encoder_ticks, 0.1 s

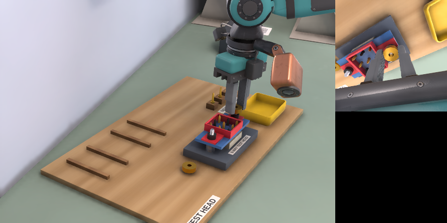R joints -27 -1 103 0 77 -137, 579 264 88, 0 0 -100, -28 -96 0, 25. Camera 200 1178 575, 46 -76 -46, -84 -53 5
1740,2034,3224,2048,2930,490,25

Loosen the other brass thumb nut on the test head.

1741,2034,3225,2049,2930,199,0
